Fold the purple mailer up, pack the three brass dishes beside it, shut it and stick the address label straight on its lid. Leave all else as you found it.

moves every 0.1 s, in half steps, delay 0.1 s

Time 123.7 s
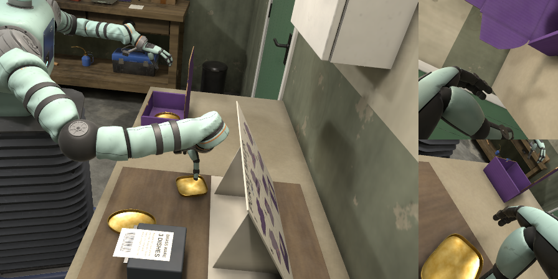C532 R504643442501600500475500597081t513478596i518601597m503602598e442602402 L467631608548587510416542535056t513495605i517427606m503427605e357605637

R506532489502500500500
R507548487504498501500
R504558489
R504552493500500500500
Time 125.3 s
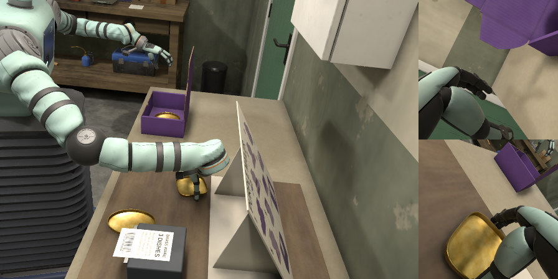C532 R506660440500600502475498597081t513482599i518594602m503595603e443609407 L467631608548587510416542535056t513495605i517427606m503427605e357605637

Rt500503502i500494503m500494503
Rt500503502m500494502
Rt500507503i500496502m500493501
Rt500507503i499500500m500492501
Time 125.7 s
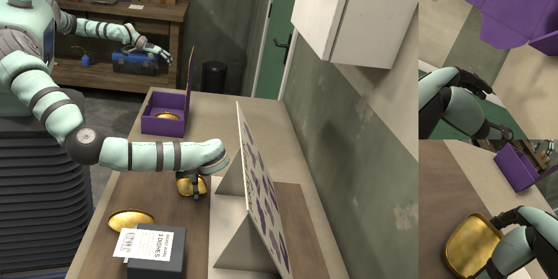C532 R506659440500600502475498597081t512485601i518590604m503593604e443609407 L467631608548587510416542535056t513495605i517427606m503427605e357605637

Rt500506503i500501500m500494501
Rt500501501
hold
hold
hold
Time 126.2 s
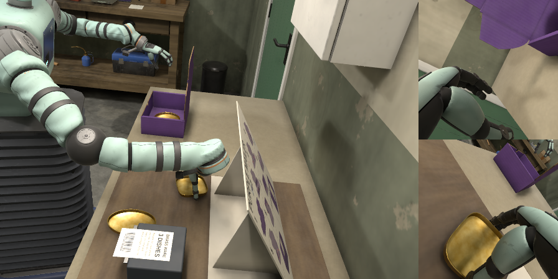C532 R506659440500600502475498597081t512487602i518591604m503590605e444609407 L467631608548587510416542535056t513495605i517427606m503427605e357605637

Rt500507502i500497501m500499500
Rt500514504i500492503m500497501
Rt501522505i499487503m500494501
Rt501522504i499487503m500492501
Rt501520504
Ri500486504
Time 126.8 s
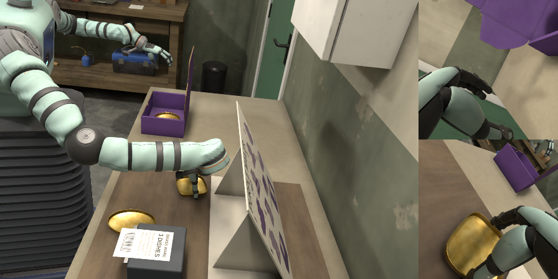C532 R506659439500600502475498597081t512491604i518589604m503589605e444609407 L467631608548587510416542535056t513495605i517427606m503427605e357605637

hold
hold
hold
hold
R498494500
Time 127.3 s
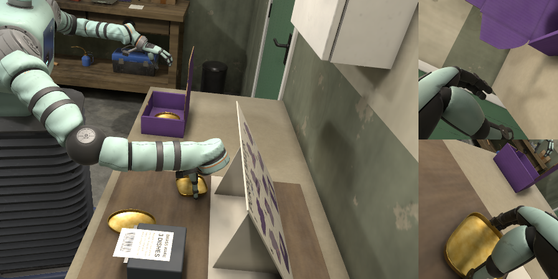C532 R506659440500600502475498597081t512491604i518590604m503588605e444609407 L467631608548587510416542535056t513495605i517427606m503427605e357605637

R498482500
R498460498
R496442499
R496458501
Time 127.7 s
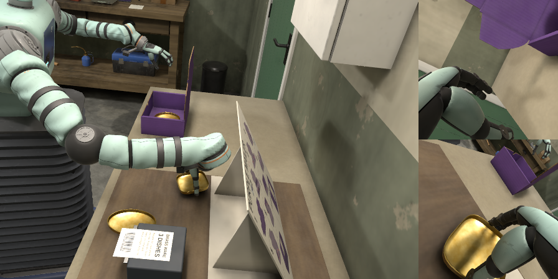C532 R506653439500600502475498597081t512490604i519588605m503588605e443607406 L467631607548587510416542535056t513495605i517427606m503427605e357605637

hold
R498496500
hold
R495496503500502500500
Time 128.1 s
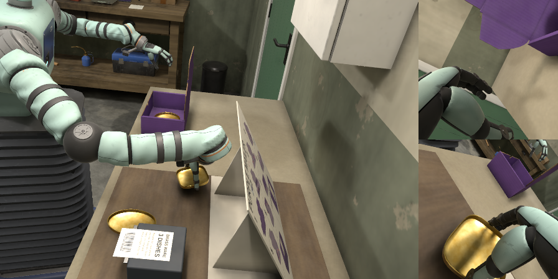C532 R506650440500600502475498597081t512490604i519588605m503588605e443605404 L467631608548587510416542535056t513495605i517427606m503427605e357605637

R485490521500516500500
R470482545500532500500
R454476570500548500500
R444474588502560500500
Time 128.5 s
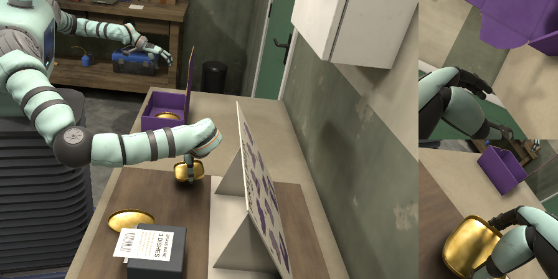C532 R502648447500600501492499600081t512490604i519588605m503588605e439605400 L467631607548587510416542535056t513495605i517427606m503427605e357605637

R441470596502566500500
R440470598502564500500
R438470597504552499500i498488503e495502497
R438470597504536499500e515512517
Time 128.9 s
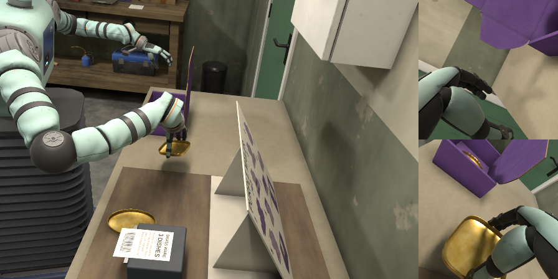C532 R489642467501600500538499592081t512491604i519588605m503588605e431604393 L467631608548587510416542535056t513495605i517427606m503427605e357605637

R440470598502518500500
R442470598
R446472599
R452474600502500500500
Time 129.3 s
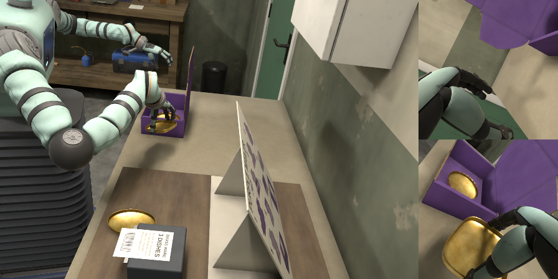C532 R475636492501600501549498587081t512491604i518588605m503588605e441607403 L467631608548587510416542535056t513495605i517427606m503427605e358605637

R467478603e556522590
R487484608e553520604
R507490610e548512611
R519496611e538508610
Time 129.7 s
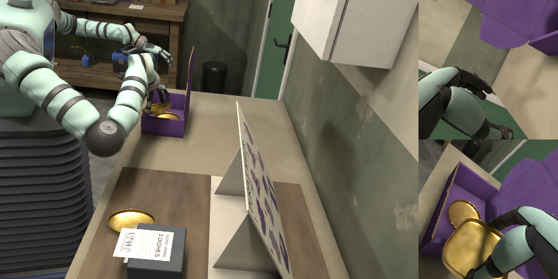C532 R471633513501600501549498587081t512491604i517587605m503588605e450610419 L467631608548587510416542535056t513495605i517427606m503427605e357605637

R526510606e526512606
R526526598e512518597
R521558572
R514584542
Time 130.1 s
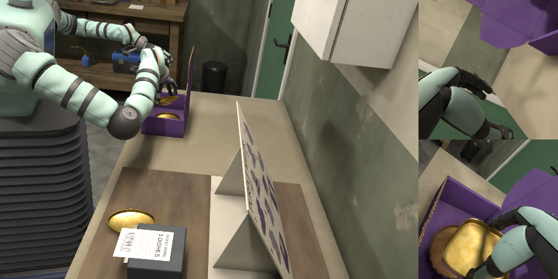C532 R477638536501600501549499587081t512491604i517587605m503588605e456613442 L467631608548587510416542535056t513495605i517427606m503427605e357605637

R507582516t500520503i499489502m501491501
R502564500t499514502i500494501m501484502
R499542496
R499528496t498512502m501482502
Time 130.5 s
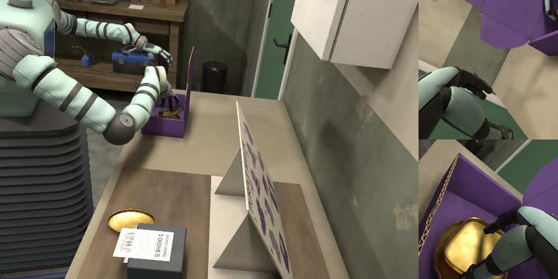C532 R478655540501600502549498587073t514496605i517572608m503591605e451621447 L467631608548587510416542535056t513495605i517427606m503427605e357605637

R498516498t498514502
R499512496
Rt501515502m501491501
Rt501514501
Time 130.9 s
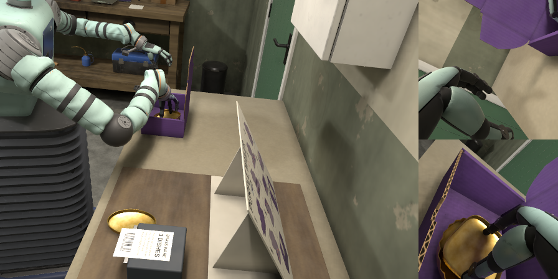C532 R478656540502600502549497587067t512500606i516571608m503589605e451622447 L466631608548587510417542535056t513495605i517427606m503427605e357605637

Rt501505500i501509498m501497499
Rt501487496i501524493m501506496
Rt500476491i501531489m501511494
R499514496t500473490i501524490m500512494
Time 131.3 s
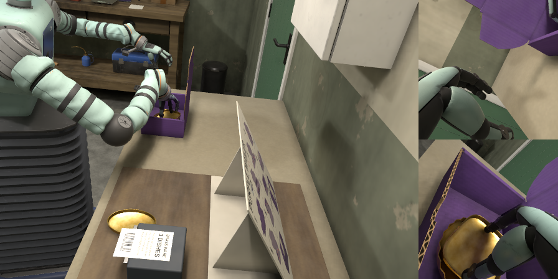C532 R478656540501600502549498587073t513500605i517579607m503592603e451622448 L467631608548587510416542535056t513495605i517427606m503427605e358605637

Rt498480490i501521489m500509495
Rt497492495i501518487m500502497
Rt500499498i501514488m501499499
Ri501514486m501496501
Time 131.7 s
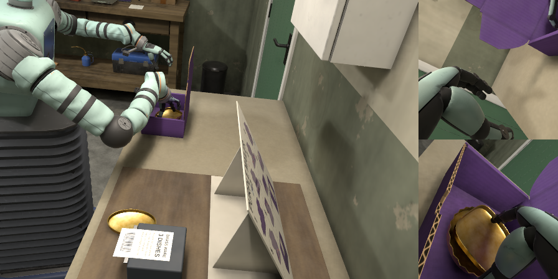C532 R478658540501600502549498587081t511476596i518599598m503609594e450623447 L467631608548587510416542535056t513495605i517427606m503427605e357605637

Ri501512488m501493502
Rt501500500i500511491m501492504
Ri499509494m501490504
Ri499498505m501492504
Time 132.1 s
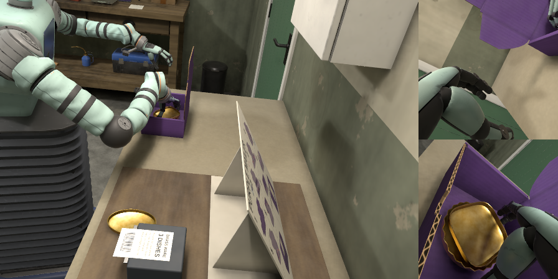C532 R478658540501600502549498587081t512477596i519610587m503604596e450623447 L467631608548587510416542535056t513495605i517427606m503427605e357605637

Ri499493508
Ri500491509
R499496496
R499496494i500496503m501499501
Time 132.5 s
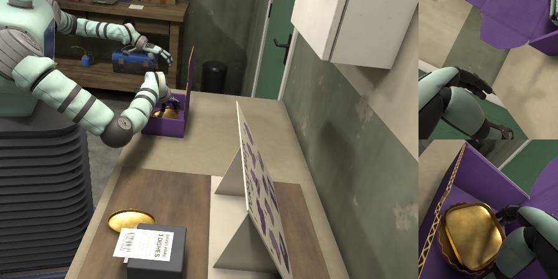C532 R478658540501600502549498587081t513477596i518605594m504599598e450623447 L467631608548587510416542535056t513495605i517427606m503427605e357605637

Ri500496502m500501500
Ri500496502m499503499
Rm499503499
Ri500497502
R497480497
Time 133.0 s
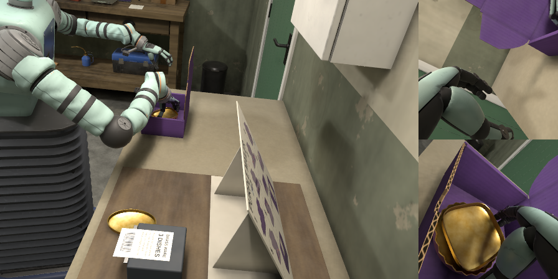C532 R478658540501600502549498587081t513478596i518602596m504600598e450623447 L467631608548587510416542535056t513495605i517427606m503427605e357605637

R497448497m500501500
R490418481i500500501
R478398452i500501499
R464410419i500502499
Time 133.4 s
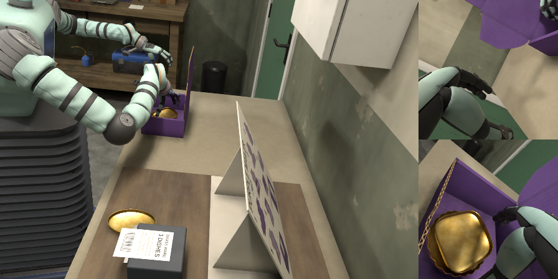C532 R477648538501600502549498587081t513477596i518600598m503602598e453619445 L467631608548587510416542535056t513495605i517427606m503427605e357605637

R453446388i500501499
R454478369500498502500
R465494359498494502500
R478502356498490502500t500504503i500496503m500496503e429476364
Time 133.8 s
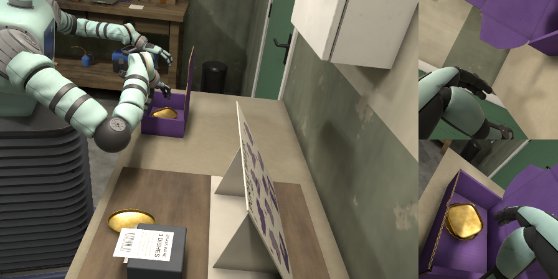C532 R468635512502600503548497587081t513477596i518601597m503602598e448611416 L467631608548587510417542535056t513495605i517427606m503427605e357605637

R492506357498486502500t500504502i500497502m500498501e414466369
R500510357498482502500t500501501m500497501e406448377
R503510355498482502500t500502501i500497501m500498500e402436393
R505510354498484502500t500505502i500494502m500496501e402430411
